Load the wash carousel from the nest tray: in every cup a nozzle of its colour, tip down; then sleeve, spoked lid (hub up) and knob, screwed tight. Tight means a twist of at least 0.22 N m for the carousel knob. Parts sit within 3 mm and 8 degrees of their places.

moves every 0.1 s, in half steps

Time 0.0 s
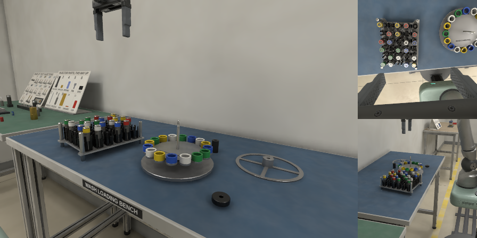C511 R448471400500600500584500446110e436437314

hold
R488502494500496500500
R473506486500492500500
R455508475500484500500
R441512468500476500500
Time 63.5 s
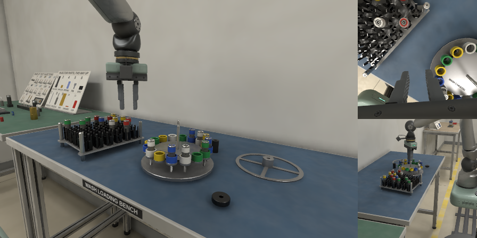C511 R459523392500600500599500517027e436436309

R402500540
R405500538500502500500
R403502539
R403502539
R405504538
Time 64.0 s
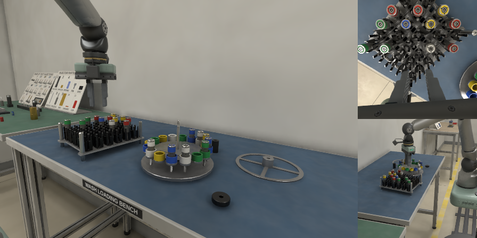C511 R432523403501600500599499516027e429438315

R409516536501502502500
R419532534
R447542523
R474540510
R494524501
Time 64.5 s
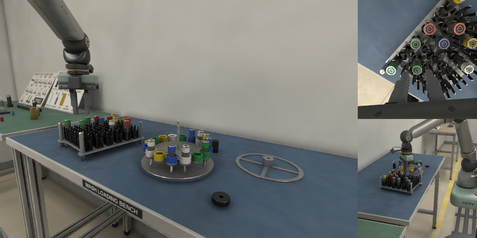C511 R417532409500600500599500515027e423441324

R500508500
hold
hold
R500516500
R500532500
R500534500
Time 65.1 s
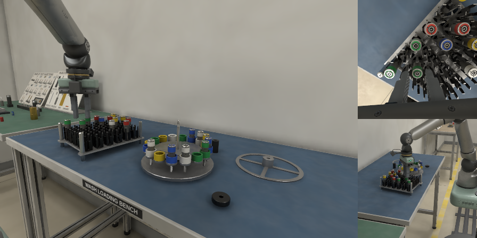C511 R417536409500600500599500515027e422442325

R500528500e489506510
R500520500
R500512500
hold
hold
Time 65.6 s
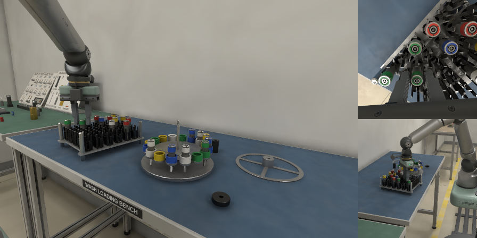C511 R417541409500600500599500515027e421443327

R500500500500500500473
hold
hold
hold
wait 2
R500474500
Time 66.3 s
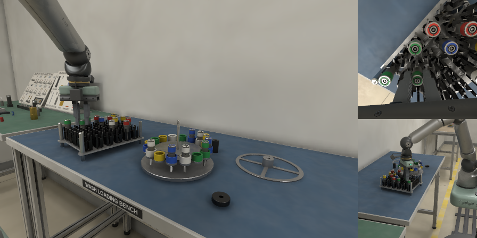C511 R417540409500600500599500515018e421443327

R500442500500502500500
R505416496500506500500
R514406493500510500500
R542420480500514500500
R571446467498516501500
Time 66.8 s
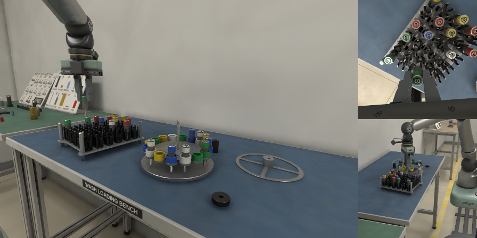C511 R421520407500600501600500507018e425439319

R588474456498516501500
R595492453500516500500
R597500452499516498500
R597500452499516498500
R596500455500516500500
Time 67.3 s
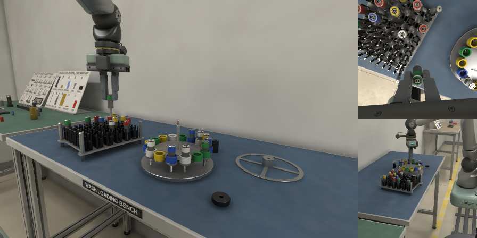C511 R450517392500600500600500490018e433435307

R596498455500516500500
R596500455499518498500
R597500452499518498500
R597500452500516500500
R595500453500516500500
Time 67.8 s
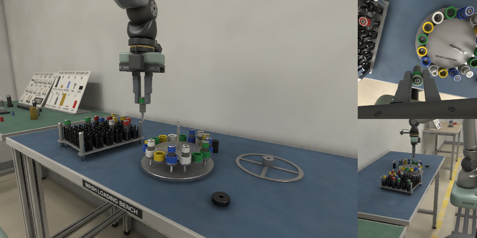C511 R477517379500600500597500474018e438434301

R595500453500516500500
R598500454500516500500
R598500454499516498500
R593506454499516498500
R584528458500514500500e511508537
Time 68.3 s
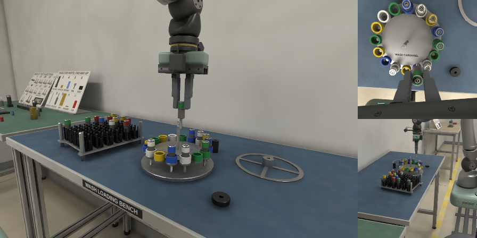C511 R504518366500600501591501459018e442435303

R572548466500512500500
R542554480499508498500
R517548490499506498500
R504528498
hold
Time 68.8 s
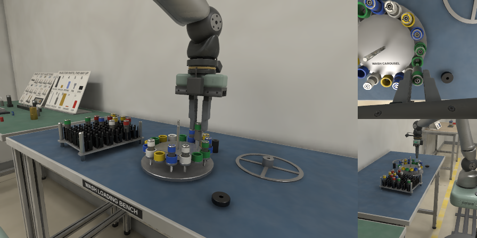C511 R512529362500600500589500454018e444437312

hold
R498516501
R498534501
R500544500
R502542499
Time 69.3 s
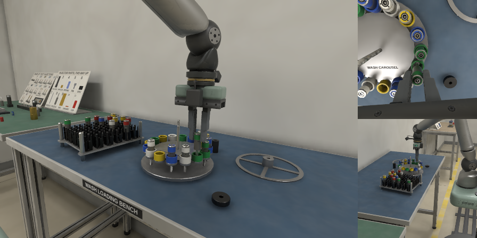C511 R512537362500600500589500454018e445438315

R500536500
R498528501
R500518500
R500510500500500500510
R500504500500500500509
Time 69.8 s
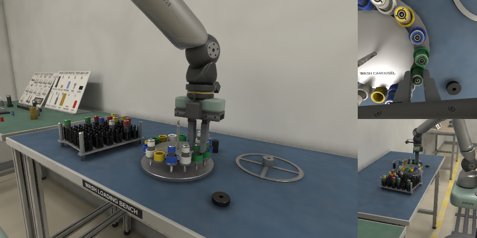C511 R512543362500600500589500454028e446439319

hold
hold
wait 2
R500474500
R496448502
R485432510500498500500
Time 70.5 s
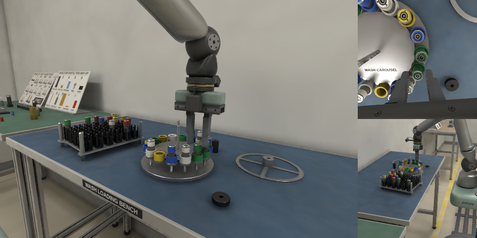C511 R511537362500600500589500454027e445438315

R469428523500496500500
R445448537500496500500
R426476550500496500500
R416492557498496501500
R416498557501496502500
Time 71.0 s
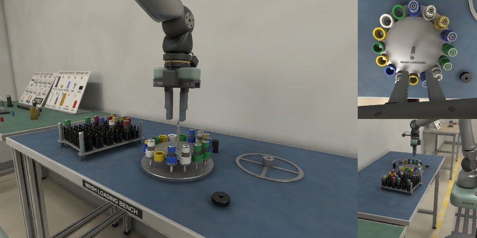C511 R498526372501600500590499457027e440436308

R416500557501494502500
R418500556500494500500
R416502557500494500500
R418502556
R418500556501496502500e475506527
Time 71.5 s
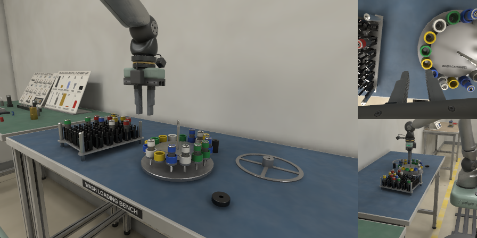C511 R472526389500600500592500462027e436437312

R416500557501494502500
R416500557500494500500
R418502556500496500500
R420508556500496500500
R425518551500496500500
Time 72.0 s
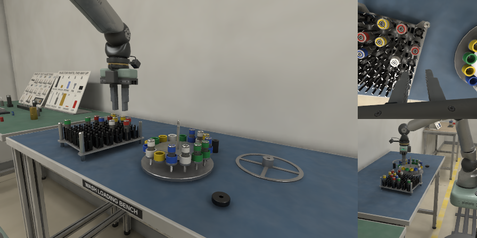C511 R449526405500600500594500466027e429440322

R446528536
R472532520501498502500
R490520507
R498506501
hold
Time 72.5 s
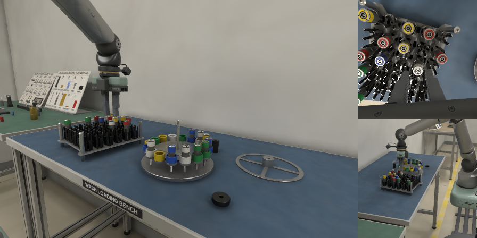C511 R441532411500600500595500467027e426442327

hold
R500516500
R500532500
R501534502
R500530500
